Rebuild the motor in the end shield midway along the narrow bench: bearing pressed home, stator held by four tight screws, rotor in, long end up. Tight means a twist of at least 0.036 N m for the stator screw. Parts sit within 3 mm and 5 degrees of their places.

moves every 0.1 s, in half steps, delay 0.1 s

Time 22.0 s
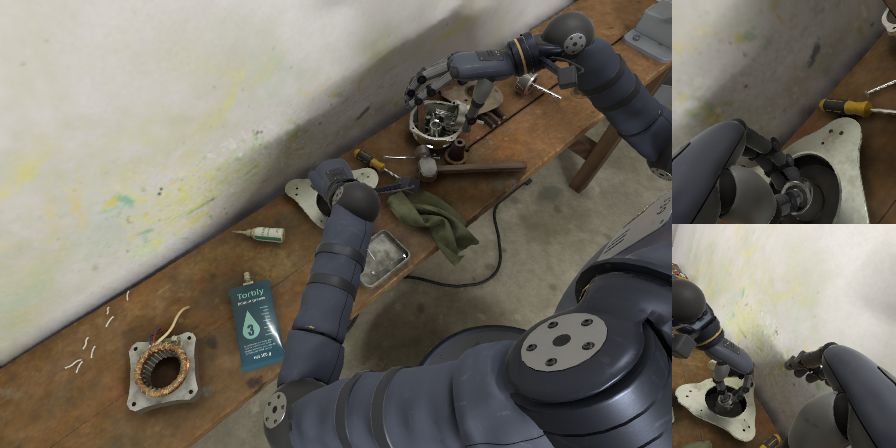C558 R539649397454587481411455509096t515488623i521606624m504606625r487607622l472604602e645664385 L494690384493598520532522408005t515464624i524443625m506444625r490460559l479460553e486651273

L501480502t500496499
L500480500t499500500i500499500r499498500
Ll500500501
Lr500500501
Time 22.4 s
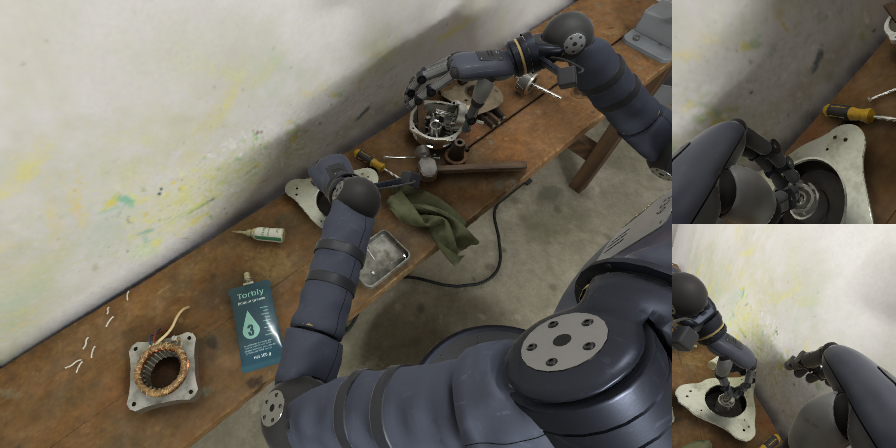C558 R539649397454587481411455509096t515488623i521606624m504606625r487607622l472604602e645664385 L494687384493598521532522408001t515461623i523445624m506445625r490458558l478459553e485650273

Lt500499500r500500502l500501502
hold
Lm500501500r500500501
L498500501495496498500t500501500i500498501m500498500r500500502l501500502
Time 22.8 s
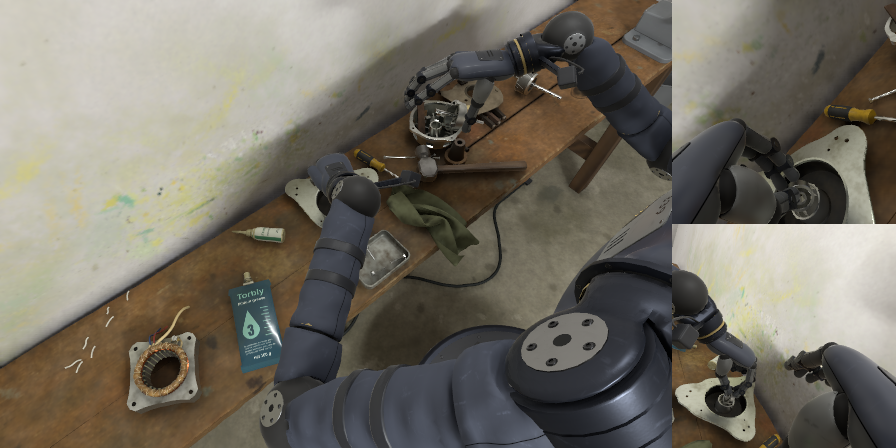C558 R539649397454587481411455509096t515488623i521606624m504606625r487607622l472604602e645664385 L494687384493598521532522408002t515462624i523444624m506445625r490458560l478460555e485650273

L499502503489490496500t500506500i500495501m500494500r500502503l500500503
L501502502487488495500t500508501i500493501m500492500r500502504
R500500500 L503504501487488495500
L500502500489490494500r500500502l500500501
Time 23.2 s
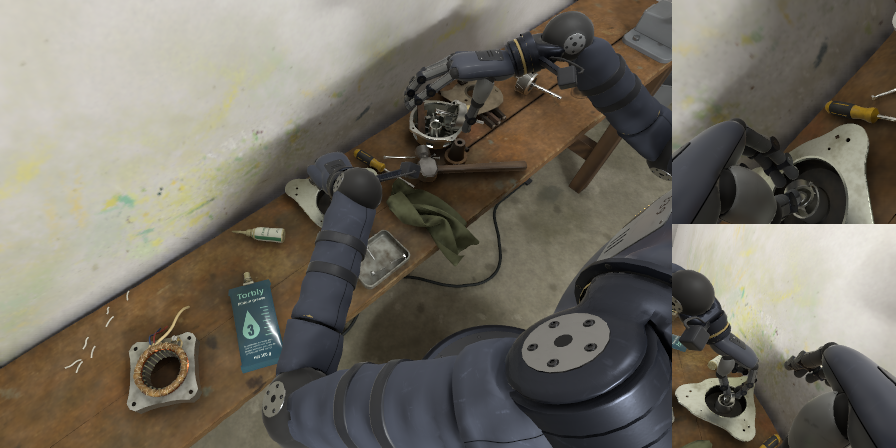C558 R539649397454587481411455509096t515488623i521606624m504606625r487607622l472604602e645664385 L494687384495599513539514409014t515468624i523439625m506438625r490460564l478460557e486650278

L500500500489492496500r500500502
L498502501490492498500r500499502l501500501
L500502500495494498500
L500500500497498499500
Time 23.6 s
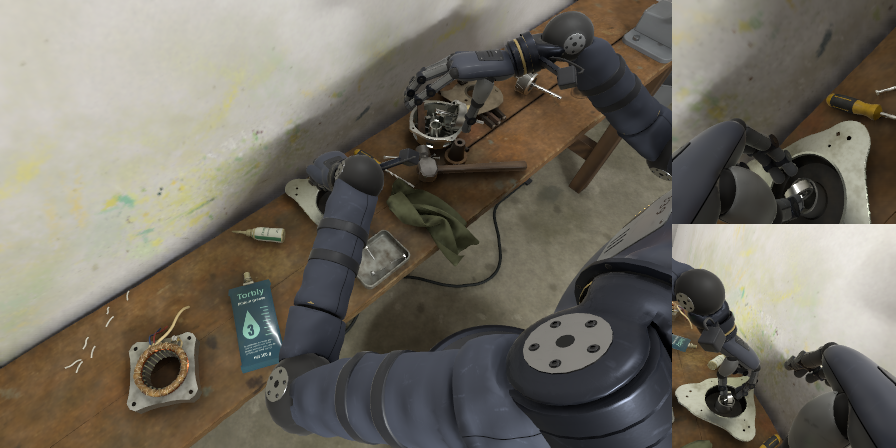C558 R539649397454587481411455509096t515488623i521606624m504606625r487607622l472604602e645664385 L494688384497600505545506411018t515470625i523437626m506437625r490460566l478460558e486650281

Ll500501501
hold
hold
L501504497505490502500
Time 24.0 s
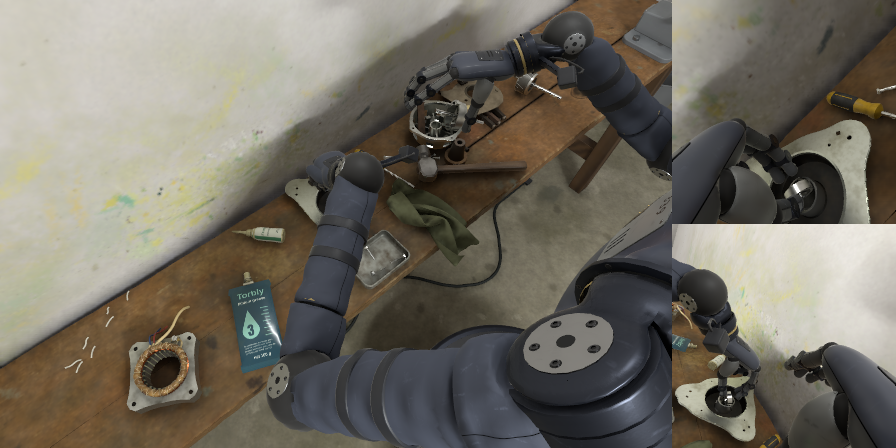C558 R539649397454587481411455509096t515488623i521606624m504606625r487607622l472604602e645664385 L494688384497600505545505411018t515470625i523437626m506437625r490460566l478461559e486650281

L501508493511482504500
L502512495508486503500
L500512500
L499510503
